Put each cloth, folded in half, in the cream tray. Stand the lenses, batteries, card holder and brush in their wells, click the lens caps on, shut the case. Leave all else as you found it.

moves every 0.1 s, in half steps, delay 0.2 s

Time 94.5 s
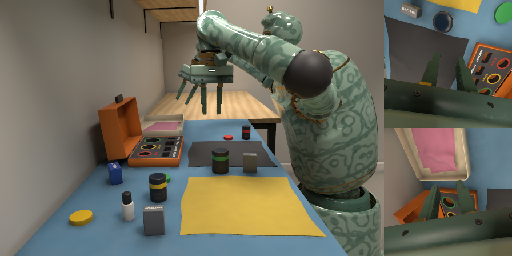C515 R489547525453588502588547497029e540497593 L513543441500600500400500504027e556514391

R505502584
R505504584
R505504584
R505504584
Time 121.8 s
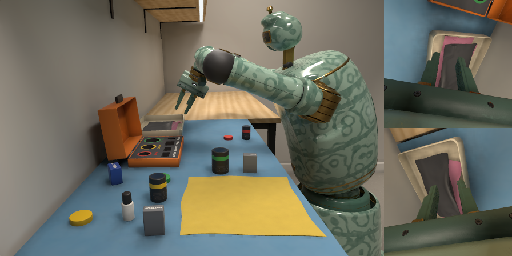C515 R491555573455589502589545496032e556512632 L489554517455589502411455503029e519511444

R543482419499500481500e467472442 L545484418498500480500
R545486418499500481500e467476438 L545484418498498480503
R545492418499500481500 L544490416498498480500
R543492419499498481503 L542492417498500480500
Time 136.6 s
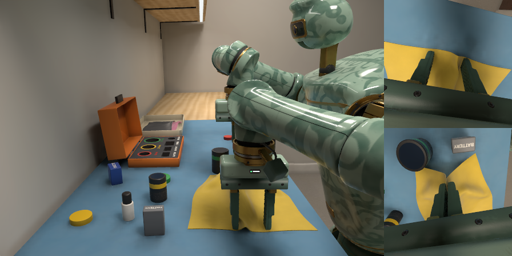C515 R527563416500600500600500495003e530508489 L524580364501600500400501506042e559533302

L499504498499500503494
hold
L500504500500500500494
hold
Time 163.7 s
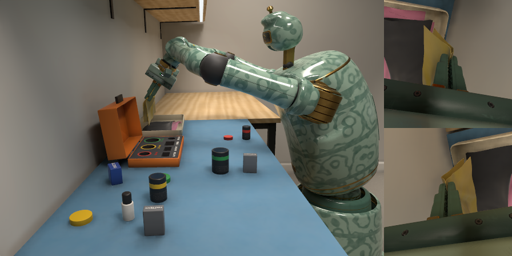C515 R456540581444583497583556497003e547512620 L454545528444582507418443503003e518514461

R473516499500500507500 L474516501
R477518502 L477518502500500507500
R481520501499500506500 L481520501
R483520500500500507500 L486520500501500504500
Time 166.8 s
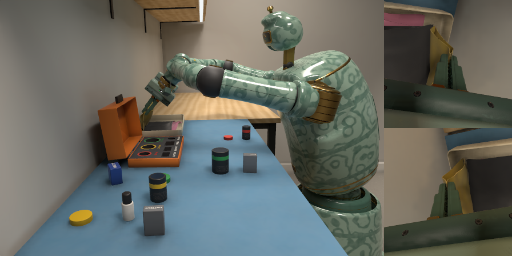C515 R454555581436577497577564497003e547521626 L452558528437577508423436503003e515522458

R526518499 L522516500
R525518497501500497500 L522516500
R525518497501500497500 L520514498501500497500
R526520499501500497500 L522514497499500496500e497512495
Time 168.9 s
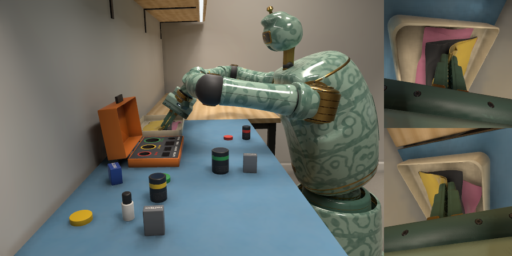C515 R475573580443582497582557497003e556527635 L469573527443582507418443503003e514527452

R503498501500500500515 L503498501500500500515
R504496499 L506498501
R504496499
hold
L502498499
hold
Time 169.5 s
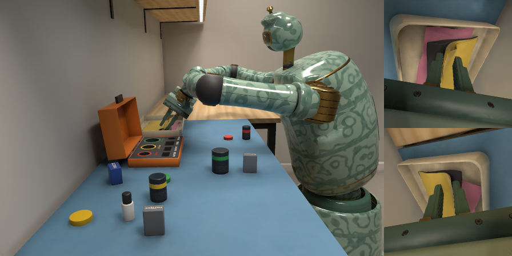C515 R476572580443582497582557497018e556527635 L470573527443582507418443503018e514527452

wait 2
R504494499500500500503 L503494501
R507490500500500500505 L507490500500500500504
R513480501 L513480498
R519472499500500500503 L518472497500500500503
R523466498 L526466499
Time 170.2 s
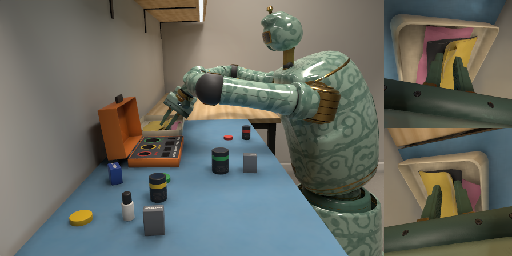C515 R476572580443582497582557497023e557527636 L471572527443582507418443503023e514526452

R528460498499500496503 L533462499499500496503
R532450497500500490500 L539452497499500491500
R538446498499500488500 L547444497499500488500
R535450498500500490500 L542452498500500490500
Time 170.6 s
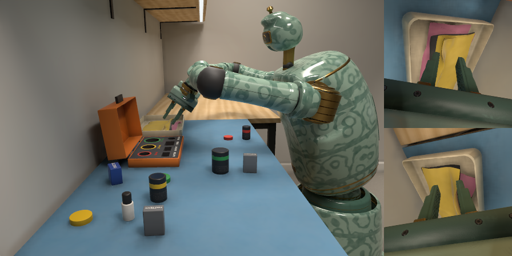C515 R481565580444582497583556497029e559524637 L476565527444583508417444503029e515521452

R526464499500500493500 L533464499500498493500
R512480499 L518482497
R504492499 L506494501499500498500
L500498500
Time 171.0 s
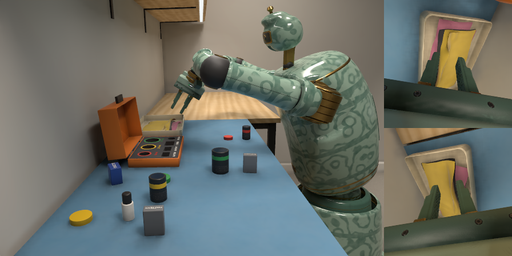C515 R488555580449586497586551497029e562518637 L484555527450586508414449503029e517514451

hold
R503498501500500500503 L503498498500502500503
R510498498503500498500 L507498493497506499500
R523500494504498495500 L513498486493514500500
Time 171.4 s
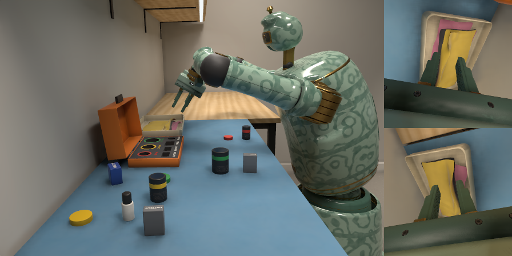C515 R488554580450586497586550497029e562518637 L484554527450587507413450503029e517513452

R535498490505498494500 L520498479490522500500
R542498490506496491503 L525498476488526496505
R545498488508496490500e505478494 L526496475487528495500
R546500490508496490500 L525496473486528497503
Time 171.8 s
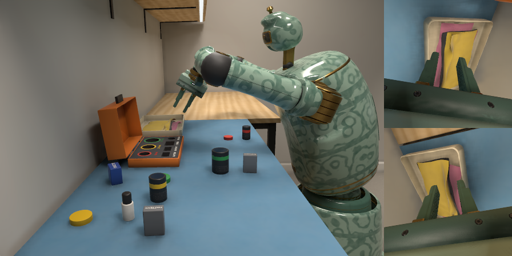C515 R492554579452588498588548499032e562517636 L487554524451587508414451514032e518513448

R548498489508496490500 L525496473486528497500
R548498489506496488503 L525498473485530496503
R545498488506498488500 L525498473485530496500
R545498488508498490500 L527498472486528497500
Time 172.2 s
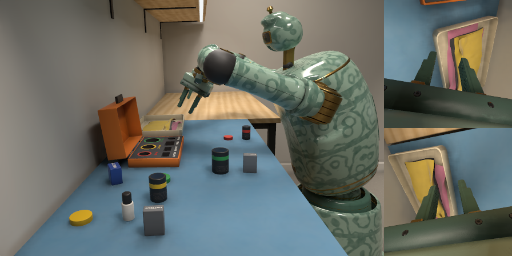C515 R502554577459591502591541504035e564513636 L492553518455589510419455537040e519511442

R548498489509496489500 L527498472488528496500
R546498490508496490503 L525498473487528495505
R545500488508496490500 L525496473485528496500
R546498490508496490500 L525496473486530497503
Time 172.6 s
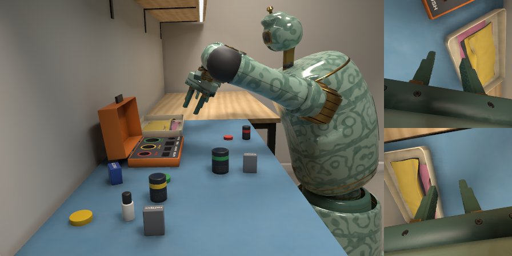C515 R512554574466594506594533508038e564510635 L498553513459591510428461558043e521509435

R546496490508496490500 L527496472486530497500
R547498487506496488504 L527498472485528496503e508498477
R546498490506498488500 L525498473485528496500
R546498490508498490500 L525498473487528495503
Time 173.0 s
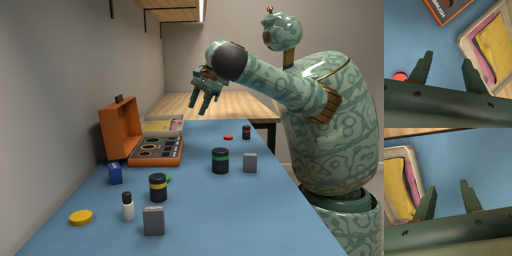C515 R522554572473596510596526513041e564507633 L503553507463593510443469576051e524507430

R545498488508496490500 L527496472488528496500
R548498489506496488503 L527496472486528497500
R546498490506496488500 L524496471486528497500
R546498490508498490500 L525498473485528496505
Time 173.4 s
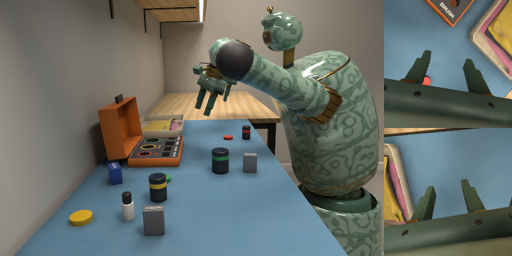C515 R531553570480597515597518516045e563503631 L508552501468594508460479589057e526507425

R545498488508498490500 L526498470485530496500
R546498490508496490504 L526496470486530497503
R546498490508496490500 L527496472486528497500
R545498488508496490500 L525496473488526496500
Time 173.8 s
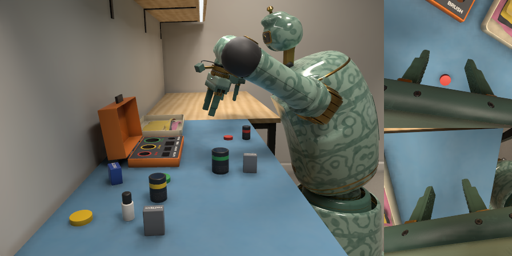C515 R541553567487597520598510519048e561501627 L514552495471596505481489598062e529505421

R536498492506498491500 L520498479489522495500
R525498495503498493500 L514498485492516498500
R513498498 L507498493
hold
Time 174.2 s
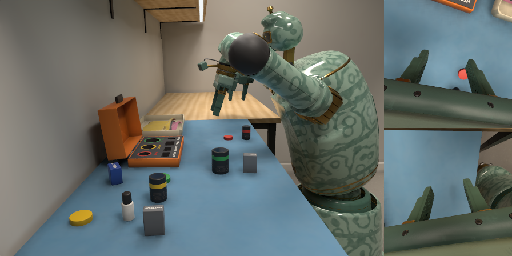C515 R550553565492597525598502522052e559498624 L518551489474597502501498600065e532503417

L502500499499500498500
hold
hold
L500498500
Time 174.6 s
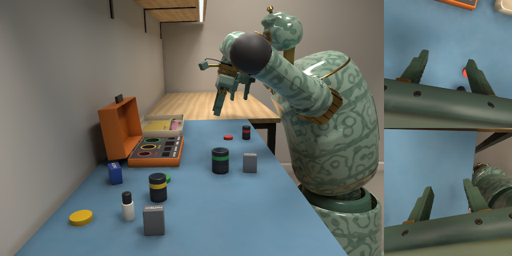C515 R552552565494597525597501522052e559498623 L519551488474597501504500600065e533503416

B500506500
B499518500
R501498494502500499500 B498530500
B497541500
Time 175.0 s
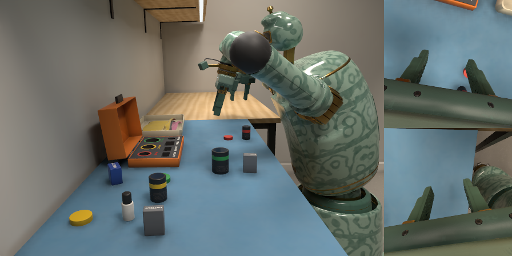C515 R551553564494597525597501522052e559498622 L519551487474597501504500600065e533503415

B497550499
B497557499
B497560500
B496560500
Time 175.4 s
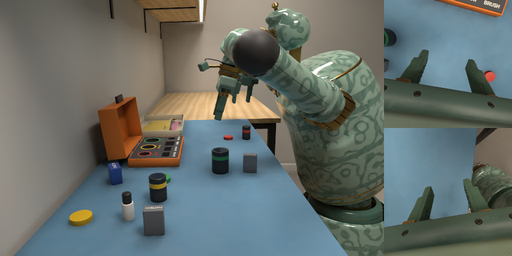C515 R551552544494597525598500522052e558498605 L518551468474597501504500600065e532503399

B496557500
B497552500
R501500502 B498544500
B498534500
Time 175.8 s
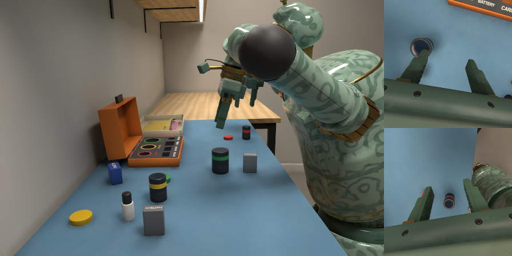C515 R550552519494597525598500522052e557498580 L517551443474597501504500600065e531503373

B498521500
hold
hold
hold
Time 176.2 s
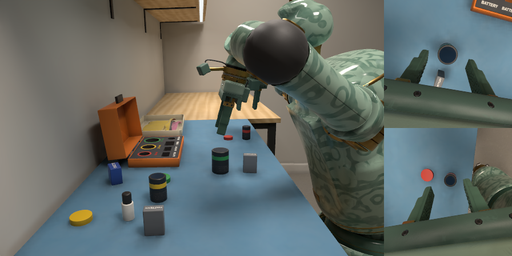C515 R549552506494597526598500522052e556498565 L517551430474597501504500600065e530503359

hold
hold
hold
hold
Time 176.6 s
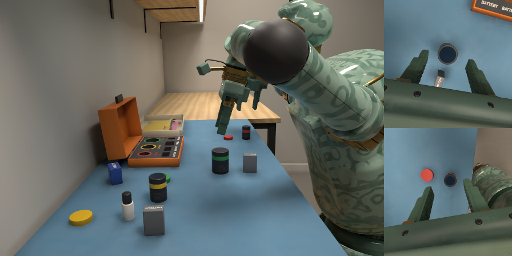C515 R549553507494597525598500522052e557498565 L517551430474597501504500600065e530503358

hold
R503502501500508500500 L502500499
R501508502502516499500e486512497 L501504502501500502500
R501514502503522501500e482514495 L501508502499500503500
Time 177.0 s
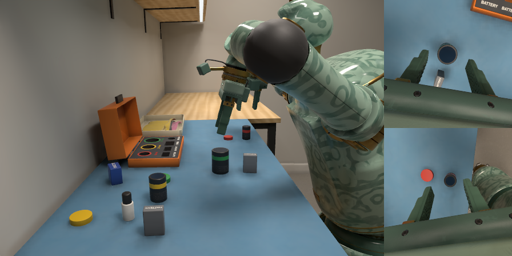C515 R549553507495597525598500522052e557498565 L517551430474597501504500600065e530503358

R501516502503528501500e483514493 L501512502499500503500
R504518502503530501500 L501514502501500504500
R501520502503530501500 L501518502
R501524502503530501500 L500520500499500503500
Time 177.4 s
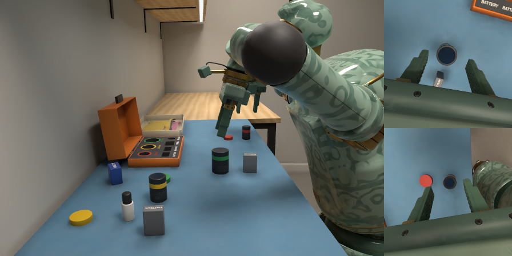C515 R549556507500596528600499503052e553500564 L517554431473596501504500600065e530504359

R503524501503532501500 L500520500501500504500
R504524499503530501500 L501522502
R503526501503528501500 L503524501
R503528501502518499500 L502526499501500502500
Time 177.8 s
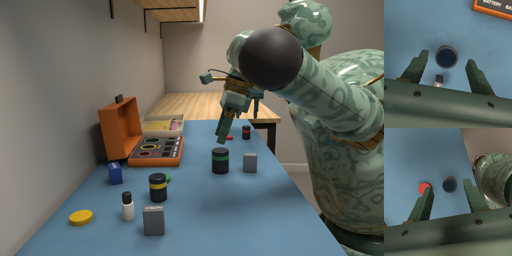C515 R550561508506595529598500480052e550504564 L516558431470595501504500600065e529505359

R503530501500506500500 L500530500
R502532499 L500534500
R500532500 L503536501
R500526500 L502530499
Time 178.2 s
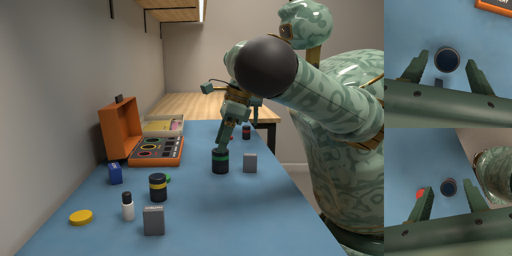C515 R550567508509595530595500470052e547508563 L516565431469595501504500600065e527508359

R502518499 L502520499
R503510501 L503508501
hold
hold
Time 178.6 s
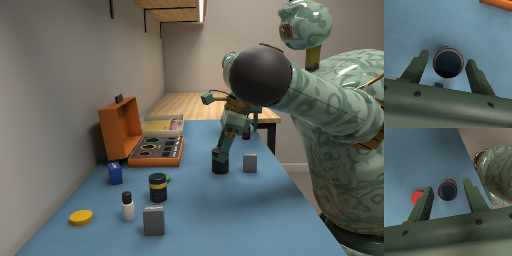C515 R550573508509595530595500470052e545512563 L516570431469595501504500600065e525512359

hold
R500498500
hold
L499500498
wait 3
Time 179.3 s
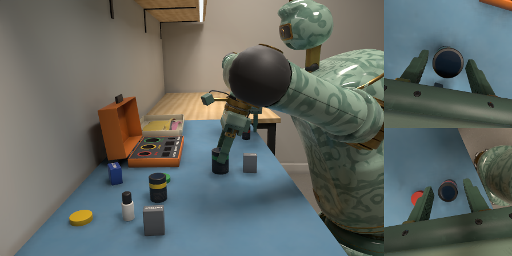C515 R550573508509595529595500470052e545512563 L516571431469595501504500600065e525512359

R503498501500500500480 L502498499500500500481
L501500497
hold
R502500499
hold
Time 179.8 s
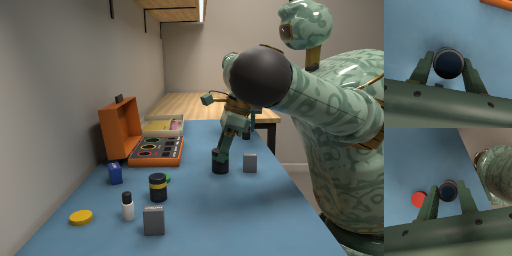C515 R550573508509595529595500470032e545512564 L516571431469595502504500600046e525512359

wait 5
R501500497
hold
hold
hold
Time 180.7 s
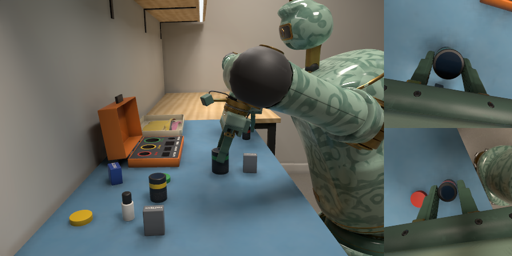C515 R550573507509595529595500470032e545512563 L516571431469595502504500600046e525512359

R502498499500500500483 L502498499498500501484
hold
hold
hold
hold
